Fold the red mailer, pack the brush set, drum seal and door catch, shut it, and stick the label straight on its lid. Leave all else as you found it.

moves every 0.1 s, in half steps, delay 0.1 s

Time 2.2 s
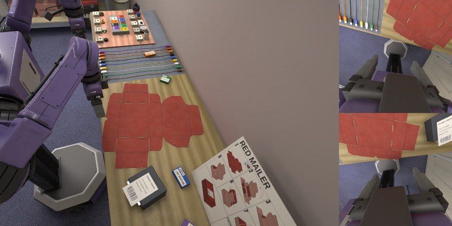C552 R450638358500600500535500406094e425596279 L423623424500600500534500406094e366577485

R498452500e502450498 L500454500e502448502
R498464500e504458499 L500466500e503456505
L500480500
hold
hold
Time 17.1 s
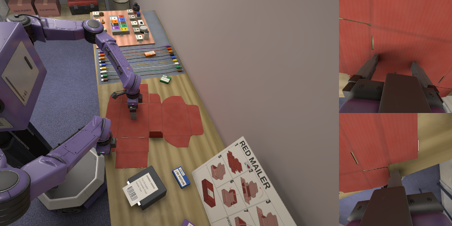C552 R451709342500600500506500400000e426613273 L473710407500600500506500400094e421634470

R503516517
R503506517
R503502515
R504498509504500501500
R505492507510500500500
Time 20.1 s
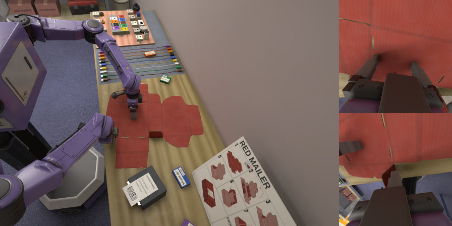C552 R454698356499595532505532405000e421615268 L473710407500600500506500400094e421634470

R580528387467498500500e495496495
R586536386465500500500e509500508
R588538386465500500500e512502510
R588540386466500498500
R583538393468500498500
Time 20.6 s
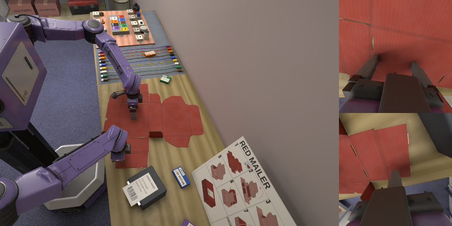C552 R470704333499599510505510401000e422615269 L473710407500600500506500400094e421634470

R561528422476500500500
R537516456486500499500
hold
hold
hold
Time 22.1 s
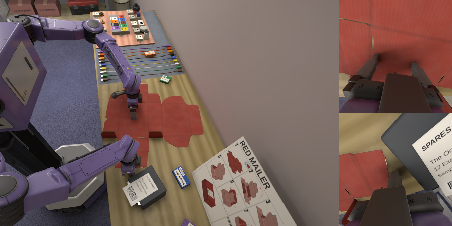C552 R478709323500600500505500400000e425615272 L473710407500600500506500400094e421634470

R503516519
R503506517
R503504515502500500500
R504500511506500501500
R503494507510500502500
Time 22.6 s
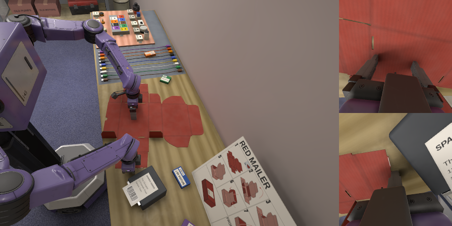C552 R478710326500600500506500400000e426615273 L473710407500600500506500400094e421634470

R503484507516500503500
R502474509520500502500
R504466513526500501500
R503462519530500502500
R504458525536500503500e464514465
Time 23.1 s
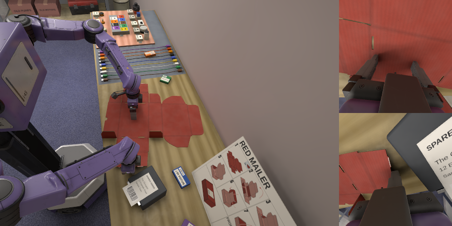C552 R477705326499599514506514401000e422616268 L473710407500600500506500400094e421634470

R502454535540500503500
R500452553540500501500
R501452573538500501500
R500462602528500501500
R498470608
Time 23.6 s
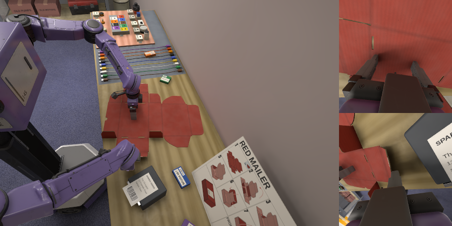C552 R477696337498593538506538408000e418617265 L473710407500600500506500400094e421634470

R500454555512500502500
R503440484510500502540
R507472420512500502540e444514453
R509518394512500500540
R508540414510500502524
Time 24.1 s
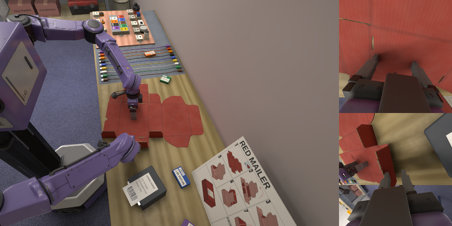C552 R477689335497589545505545411041e414617262 L473710407500600500506500400094e421634470

hold
hold
hold
R504504499
hold
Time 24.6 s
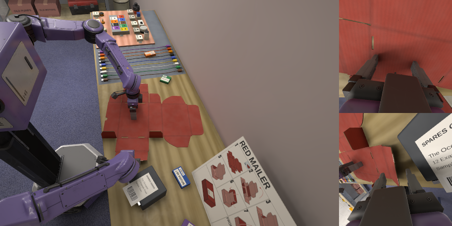C552 R477693329497588547505547412057e412619260 L473710407500600500506500400094e421634470

R504502499
hold
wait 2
R502528513
R502550525
R501562529
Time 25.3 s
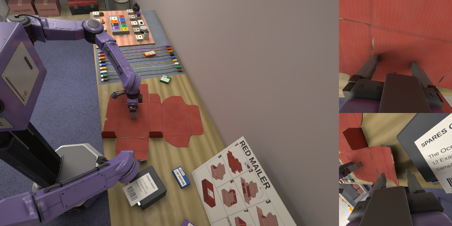C552 R477696330497588547505547412057e413620261 L473710407500600500506500400094e421634470

R502548531
R502508543
R500472557
R501462551
hold
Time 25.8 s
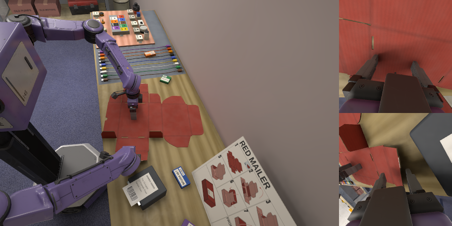C552 R477697339497588547505547412057e417619264 L473710407500600500506500400094e421634470

hold
R503500505500500500460
R504502503500500500460
R504502501500500500460
R504502501500500500478
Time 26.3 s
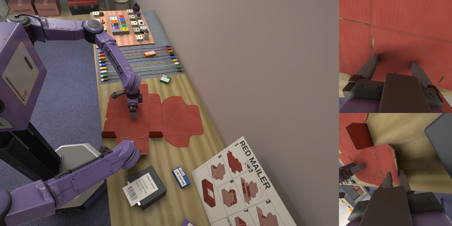C552 R477696340497588547505547412013e418618265 L473710407500600500506500400094e421634470

hold
hold
hold
hold
R502472509486502499504e507484507
R502444523472502499500e519466520
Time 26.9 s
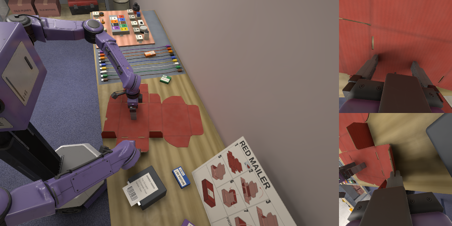C552 R477695341497589546505546412002e418618265 L473710407500600500506500400094e421634470

R502422543460500499500
R501422559456500498500
R500428575454500498500
R500438587452500497500
R500454600452500497500
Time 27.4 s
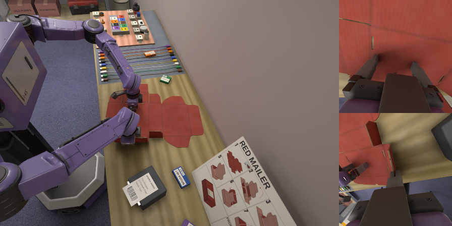C552 R476681353498598518505518402003e428605279 L473709407500600500505500400094e421634470

R499464604454500496500e559436651
R500478579466500496500
hold
hold
hold
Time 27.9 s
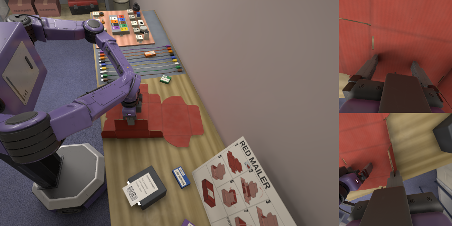C552 R475677366500600495505495400003e436596299 L473709407500600498506498400094e421634470

R504496503502500498500
R504496503502500498500
hold
hold
R504476491504500499538
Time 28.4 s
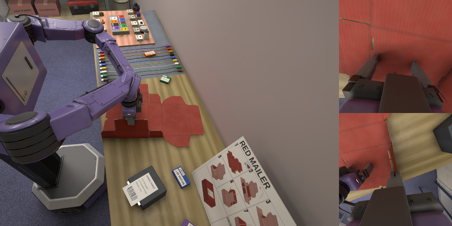C552 R475677366500600496506496400003e436596299 L473709407500600498506498400094e420634470

R505456485508494499500
R504458501508466501500
R500484524506434503540e506518499
R501520547502408502540e523540520
R502546555500396500525e531554532 L499514504
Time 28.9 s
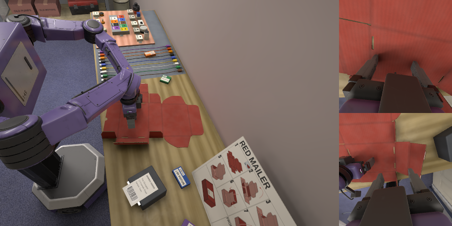C552 R475672368500600500534500406080e436597297 L473710407500600500506500400093e421634470

R501566559500392500500e532562536 L501480506
R499576559500392500500e531566542 L506446513500500502460
R497580558500390500500e528572544 L522432537500500500460
R495580558500390500500 L535440561500500500460
R494582556502390498500 L549468588500500500460
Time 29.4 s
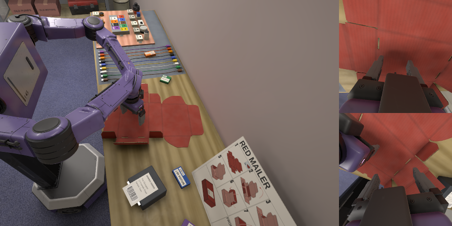C552 R475686380499600499590500456094e442611306 L475701412500600500506500400054e420630473

R496588554502396500500e516574546 L560488605500500500460e487502528
R497604540502422500500e511576539 L568500614500500500474e488510522
R499612526500452500500e506574534 L570504619e494512513
R498596512e502558521 L568504618e495510507
R499568504500492498500 L564506614e500512498
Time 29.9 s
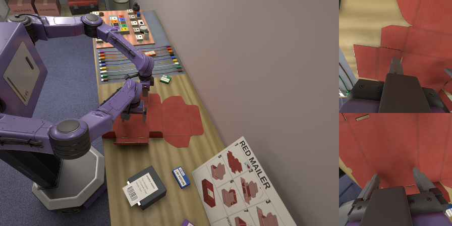C552 R475706388499600499600501505094e444625314 L489700434500600499506499400000e418631477

R498544500 L552530593
R498530500 L538552568
R498524500 L523550539
hold
hold
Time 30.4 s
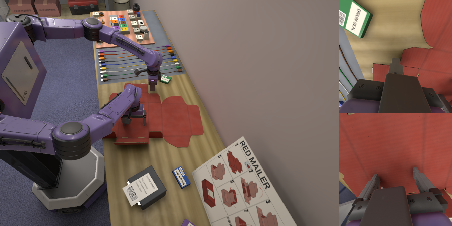C552 R475710388500600500600500506094e444627315 L496707448500600500506500400000e419635474

L504506501
hold
hold
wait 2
L508504501
hold
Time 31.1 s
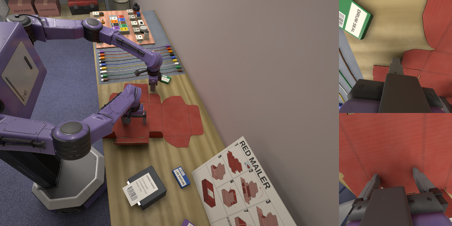C552 R475710388500600500600500506094e444627315 L496707448500600500506500400000e419635474

hold
hold
hold
L504516501
L505526497
L506526491
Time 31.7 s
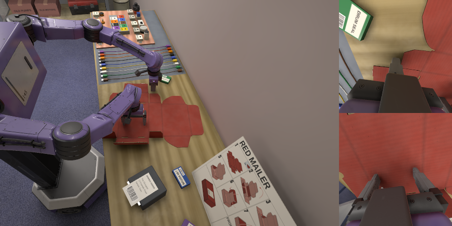C552 R475710388500600500600500506094e444627315 L496708448500600500506500400000e419635473

L505516485
L505508485
L505504487
L506500491496500501500
L505494495492500501500
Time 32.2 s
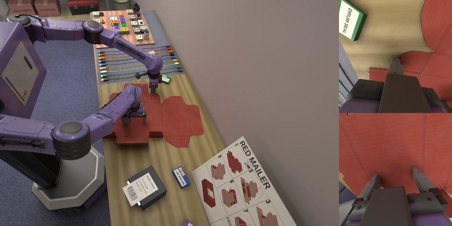C552 R475710388500600500600500506094e444627315 L496710445500600500506500400000e420636471

L505484495484500499500
L505476495480500498500e489502524
L506468491474500499500
L505464487470500498500
L506458479464500499500
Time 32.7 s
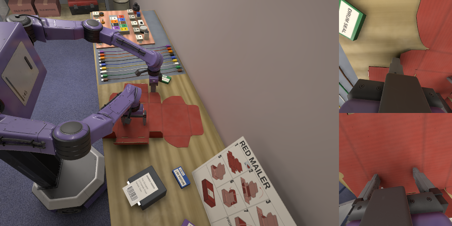C552 R475710388500600500600500506094e444627315 L496706444500599488506488401000e418636476

L505456470460500497500
L508456459460500499500
L507460449462500497500
L508466432474500499500e501506494
L508474422
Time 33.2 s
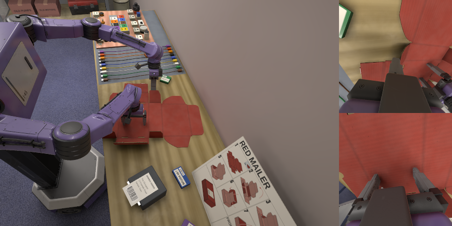C552 R475710388500600500600500506094e444627315 L497697437502593463505463407000e416636479

L508488412
L509506406
L509530408
L508552414e518526444
L507570430
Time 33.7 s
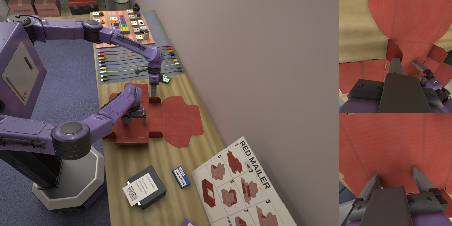C552 R475710388500600500600500506094e444627315 L498697419502592460505460409000e420637470

L505578450
L505560472
L503532494
L500494535502500500500
L494466574506500501500
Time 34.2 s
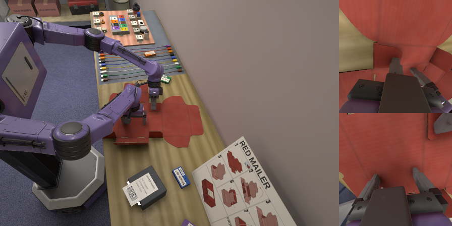C552 R475710388500600500600500506094e444627315 L498707411502591460505460409000e421641465

L491448604510500502500e474470575
L482444610510500500500e473470580
L459462598514502501500e460476586
L433482579518500501500e451480591
L406506560522500504500
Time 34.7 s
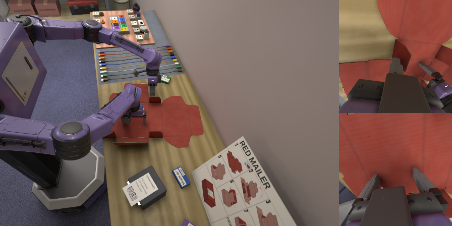C552 R475710388500600500600500506094e444627315 L494698430503594466505466406000e414636481

L386522546524500504500
L375530538526500505500
L371534535526500503500e434490569
L370534533526500503500e433490563
L370534533526502503500e435494555
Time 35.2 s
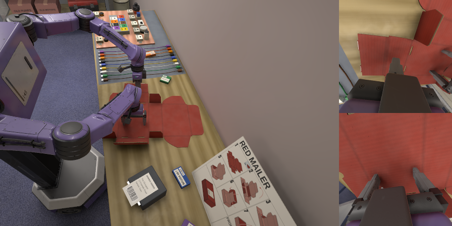C552 R475710388500600500600500506094e444627315 L470702439502599483506483402000e401633497

L370532533526502505500e438492548
L376530532524500504500e444494538
L412522522518500503500
L451514513
hold
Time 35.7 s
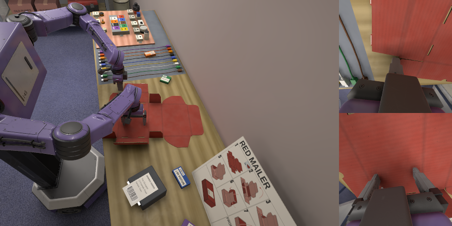C552 R475710388500600500600500506094e444627315 L446707445501600499506499400000e391631505

hold
hold
hold
L504514501
L505524497
L504526491
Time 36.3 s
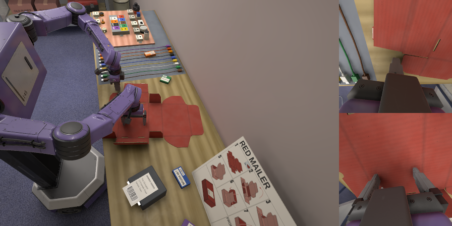C552 R475710388500600500600500506094e444627315 L445708445500600500506500400000e391632505

L503516484
L503508484
L505504487
L505498493496500501500
L505492497492500501500
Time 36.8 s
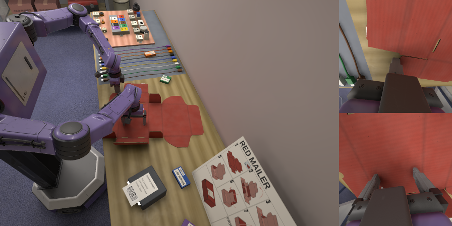C552 R475710388500600500600500506094e444627315 L445710442500600500506500400000e393632504

L505484497486500501500
L505476495480500500500
L506470491474500499500
L505462487470500498500
L506458481464500497500e460498521
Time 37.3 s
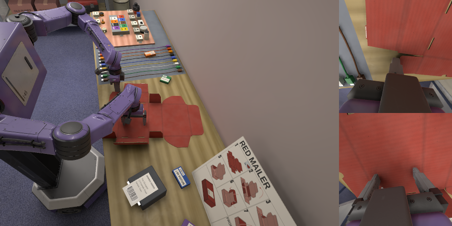C552 R475710388500600500600500506094e444627315 L445706441500599488506488401000e388631507

L505456470462500497500e462504517
L507458461460500497500
L507460449464500497500
L508466434474500499500
L508472422
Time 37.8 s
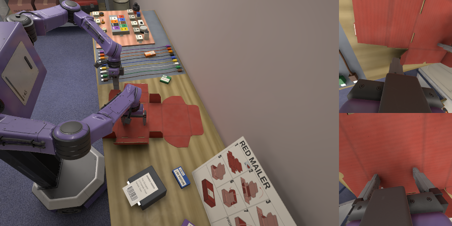C552 R475710388500600500600500506094e444627315 L445697434502593464505464407000e383631509

L508486412
L509504406
L509530408e563524459
L508552414e559536454
L507570430
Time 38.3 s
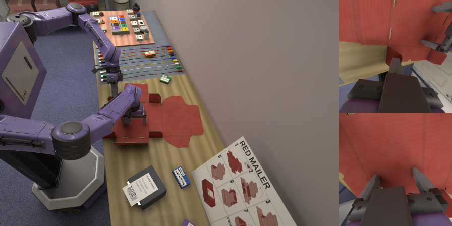C552 R475710388500600500600500506094e444627315 L447697416502592460505460408000e395634502

L505576450
L505560472
L503530492500498498500
L500478524512496490500
L493436551526494482500e476454530
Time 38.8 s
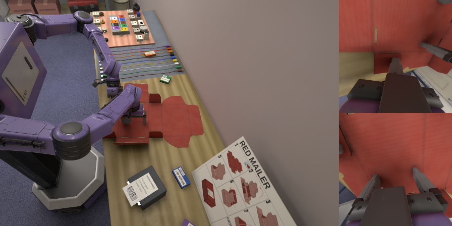C552 R475710388500600500600500506094e444627315 L447707408503592460505460408000e399638498

L485410568537492474500e471438533
L475408571544492472500e472436531
L459428559553492469500e492444513
L447450543554494469530
L458472527543496477500
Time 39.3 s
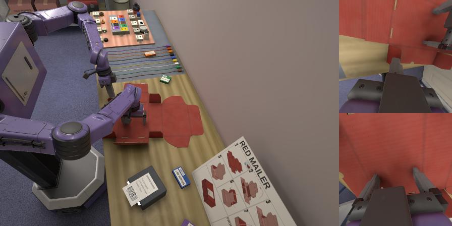C552 R475710388500600500600500506094e444627315 L441691420521597487505486401000e395626503

hold
L495496507
hold
hold
hold
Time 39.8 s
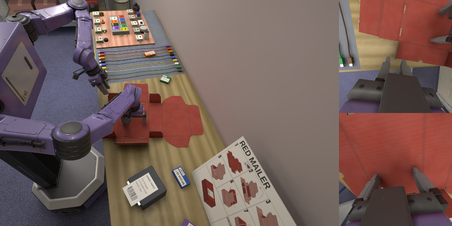C552 R475710388500600500600500506094e444627315 L437689422529596501506500400030e397624501

L508520501
L514540503
L518556501
L520556502e508532489
L514542501
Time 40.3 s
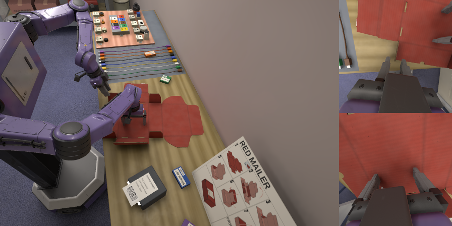C552 R475710388500600500600500506094e444627315 L438694423529596502506500400030e398627500

L510524502
L506510503500500500500
L504504503500500500470
hold
hold
